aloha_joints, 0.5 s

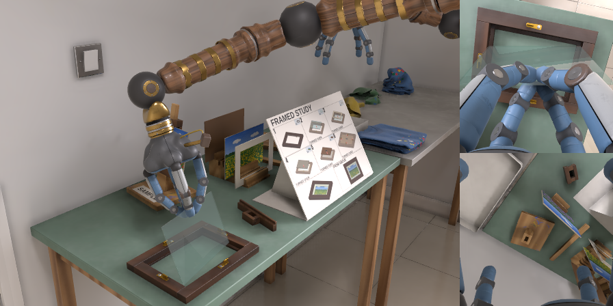R joints 37 64 -65 97 65 -116 -41, 717 -195 1131, 0 0 -100, 0 100 0, 195, tips 0 -110 179, 109 0 179, 0 109 179, -109 0 179. L joints 10 75 101 65 -100 -84 -102, 527 708 920, -37 -8 -93, -82 49 29, 3, tips 0 11 178, 12 0 178, -1 -11 179, -12 0 178. Torso joints 454. Base. Camera -210 1306 1433, 66 -65 -37, -70 -71 0
[0.168, 1.303, 1.758, 1.129, -1.748, -1.463, -1.781, 0.02, 0.000, 0.011, 0.178, 0.012, 0.000, 0.178, -0.001, -0.011, 0.179, -0.012, 0.000, 0.178, 0.641, 1.121, -1.130, 1.696, 1.128, -2.018, -0.721, 1.00, 0.000, -0.110, 0.179, 0.109, 0.000, 0.179, 0.000, 0.109, 0.179, -0.109, 0.000, 0.179, 0.454, 0.000, 0.000, 0.000]

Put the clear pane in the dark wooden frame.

[0.111, 1.264, 1.743, 1.175, -1.768, -1.438, -1.909, 0.00, 0.000, -0.003, 0.170, -0.008, -0.003, 0.164, 0.000, 0.010, 0.165, 0.009, 0.006, 0.164, 0.641, 1.121, -1.130, 1.696, 1.128, -2.018, -0.721, 1.00, 0.000, -0.110, 0.179, 0.109, 0.000, 0.179, 0.000, 0.109, 0.179, -0.109, 0.000, 0.179, 0.454, 0.000, 0.000, 0.000]
